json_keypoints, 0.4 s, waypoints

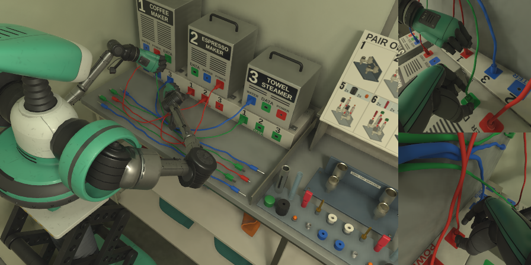R 627 35 44, 92 -5 -38, -5 96 -27, 13, tips 15 27 124, 15 66 125, 6 44 74, -10 40 66, -21 39 59. L 639 167 144, 92 15 -37, 0 93 37, 12, tips 15 -28 124, 16 -66 125, 6 -44 74, -10 -41 66, -22 -39 60. Base. Camera -272 -699 983, 58 41 -71, 61 -79 4
{"right": {"points": [516.7, 41.0, 89.5, 628.3, 18.8, 48.1, 626.5, 50.4, 39.3], "thumb": [15.2, 27.1, 124.1], "index": [15.4, 66.3, 124.9], "middle": [6.1, 43.9, 74.2], "ring": [-9.9, 40.2, 65.7], "little": [-21.2, 39.1, 59.3]}, "left": {"points": [528.7, 148.9, 187.9, 639.0, 181.7, 150.0, 639.1, 151.6, 138.1], "thumb": [15.1, -27.7, 124.0], "index": [15.5, -66.4, 125.3], "middle": [6.5, -43.8, 74.2], "ring": [-9.7, -40.7, 66.3], "little": [-21.5, -38.9, 59.7]}, "base": [0.0, 0.0, 0.000]}

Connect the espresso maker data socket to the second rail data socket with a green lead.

{"right": {"points": [516.7, 41.0, 89.6, 628.3, 18.7, 48.3, 626.5, 50.4, 39.5], "thumb": [14.9, 26.6, 124.0], "index": [15.2, 66.6, 124.9], "middle": [5.7, 43.9, 73.4], "ring": [-10.0, 40.1, 65.7], "little": [-21.7, 39.0, 59.3]}, "left": {"points": [529.9, 150.6, 187.9, 640.5, 180.7, 149.2, 640.1, 152.0, 137.9], "thumb": [15.1, -29.8, 124.0], "index": [15.5, -64.2, 125.3], "middle": [5.7, -43.8, 74.4], "ring": [-9.7, -40.7, 66.4], "little": [-21.4, -39.4, 58.9]}}
